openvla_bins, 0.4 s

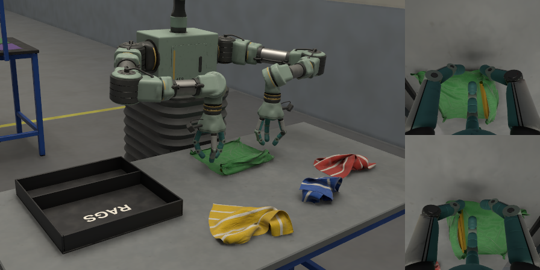R 25 68 1577, -4 94 34, -18 -34 92, 33, tips 0 -25 147, 21 12 147, -21 12 147. L 240 20 1736, -4 94 34, 88 20 -43, 33, tips 0 24 147, 21 -12 147, -21 -12 146. Base. Camera 655, 4 -94 -34

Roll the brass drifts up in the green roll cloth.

117 116 130 129 105 120 61 128 127 128 128 128 128 127 129 128 128 114 137 127 150 136 60 128 128 128 128 128 128 128 128 128 128 128 128
